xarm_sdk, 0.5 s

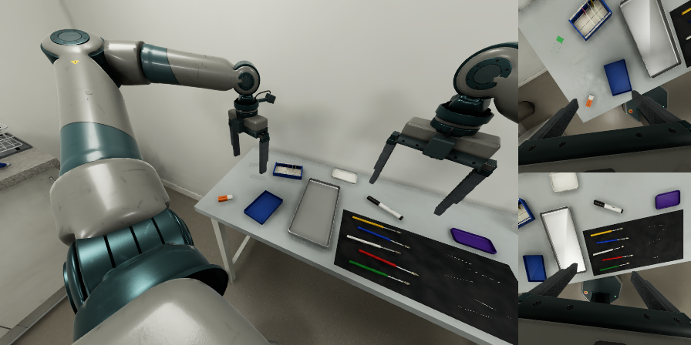R 577 45 257, 0 0 -100, 0 -100 0, 128. L 432 457 209, 0 0 -100, 0 -100 0, 128. Base. Camera 114 65 567, 53 56 -63, 73 -68 0
right.set_servo_cartesian([576.9, 44.5, 257.3, 179.9, 0.1, 0.0])
right.set_gripper_position(850)
left.set_servo_cartesian([431.5, 456.6, 208.6, 179.9, 0.1, 0.1])
left.set_gripper_position(850)
base.move(0.0, 0.0, 0.0)

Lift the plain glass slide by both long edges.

right.set_servo_cartesian([577.0, 43.1, 257.4, 179.9, 0.1, 0.0])
left.set_servo_cartesian([432.0, 455.7, 209.1, 180.0, 0.0, 0.1])
base.move(0.0, 53.6, 0.0)
